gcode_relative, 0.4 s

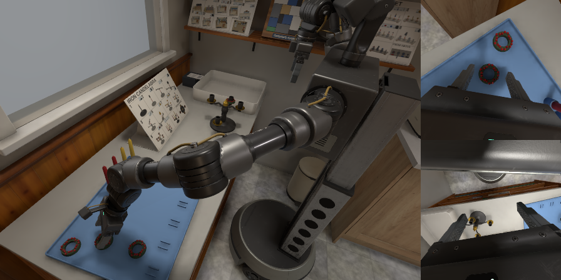R 210 15 462, 0 0 -100, -26 97 0, 110. L 509 747 62, 27 43 -86, 85 -53 0, 70. Base. Camera 73 863 766, 37 -67 -64, -84 -54 8

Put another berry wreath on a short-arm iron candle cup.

T2 G91 G1 X0.7 Y-0.2 Z-24.6
